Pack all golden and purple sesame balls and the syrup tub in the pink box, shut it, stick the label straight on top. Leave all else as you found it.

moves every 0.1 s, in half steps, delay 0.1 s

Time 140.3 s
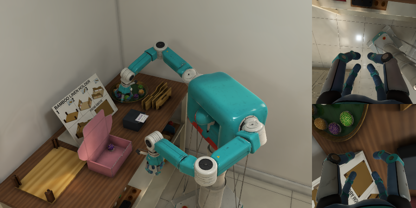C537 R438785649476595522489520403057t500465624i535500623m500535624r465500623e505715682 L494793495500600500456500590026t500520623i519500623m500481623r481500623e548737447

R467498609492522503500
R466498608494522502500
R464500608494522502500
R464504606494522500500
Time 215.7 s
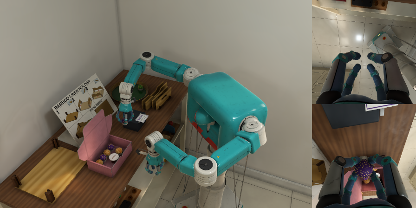C537 R448783580489598484522487403029t500480622i521500622m500522622r479500622e482722658 L494793495500600500456500590026t500520623i519500623m500481623r481500623e548737447

R479494395498498501500e461510403
R476492396500496500500e470512398
R474494397
R470496398498496501500
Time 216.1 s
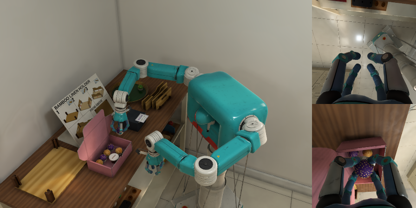C537 R443783557490598483525486404029t500480622i521500622m500522622r479500622e473724637 L494793495500600500456500590026t500520623i519500623m500481623r481500623e548736447

R466488398
R465494402499498503500
R465500406501496502500
R466508417r505500499
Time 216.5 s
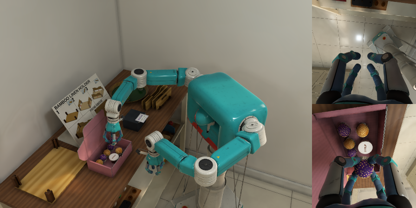C537 R435782535490598482527486405029t500480622i521500622m500522622r479500622e471727614 L494793495500600500456500590026t500520623i519500623m500481623r481500623e548737446

R475522443498498501500
R487532469
R494524489
hold
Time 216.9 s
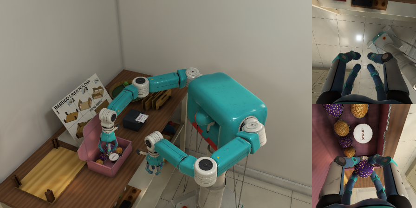C537 R431787524491598482528485405029t500480622i520500622m500522622r479500622e475731596 L494793495500600500456500590026t500520623i519500623m500481623r481500623e548737446

hold
hold
hold
hold
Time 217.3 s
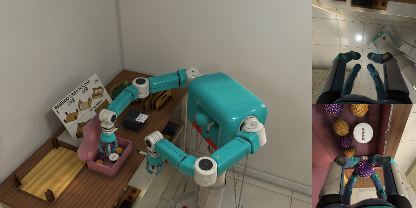C537 R430787524490598482528485405029t500480622i520500622m500522622r479500622e475731595 L494793495500600500456500590026t500520623i519500623m500481623r481500623e548737446

hold
hold
hold
hold
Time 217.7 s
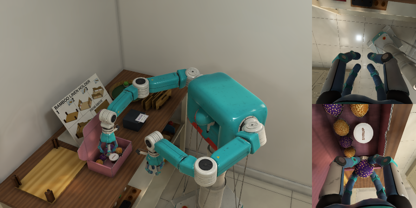C537 R430787524490598482528485405029t500480622i520500622m500522622r479500622e475731595 L494793495500600500456500590026t500520623i519500623m500481623r481500623e548737446

R500500500
R499518498
R498540494
R497560491
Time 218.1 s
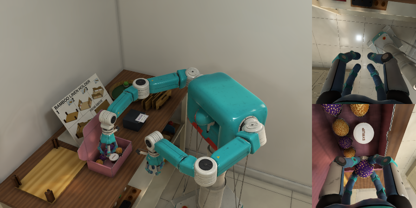C537 R430790524490598482528485405029t500480622i520500622m500522622r479500622e475732594 L494793495500600500456500590026t500520623i519500623m500481623r481500623e548737446

R497570491
R497568491
R497558492
R500544494
